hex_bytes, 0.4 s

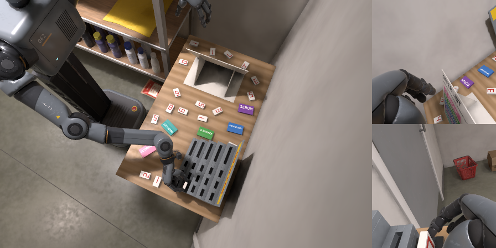R -13 1063 59, 68 65 -34, -56 16 -81, 14, tips 15 26 123, 25 68 125, 6 45 63, -14 43 56. L 22 715 671, 0 100 0, -93 0 37, 96, tips 17 13 122, 29 -106 123, 6 -107 125, -18 -107 121. Base. Camera 1145, 0 95 31, 100 0 0

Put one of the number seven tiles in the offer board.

81380175F80C7D77D5CDB7F87BF802802844804800800800800800800800800800800800800000800800800800800800800800800800800800800800800
